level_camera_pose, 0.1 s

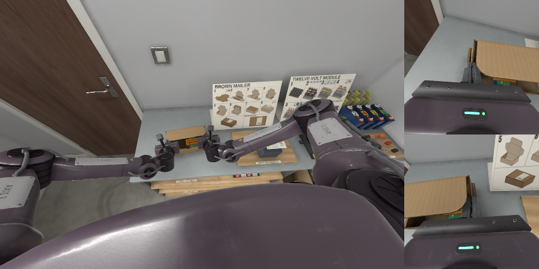R 16 648 402, -15 59 79, 98 3 17, 2. L -184 649 359, -18 60 78, 97 -3 24, 2. Base. Head -12 58. Camera 779, 0 85 53, 100 0 0
R504662350485559579598503517002 L454662340482560578597497524002 B500500500 E500500

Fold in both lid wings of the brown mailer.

R504664350484557580598502518000 L454665339483558580597498523000
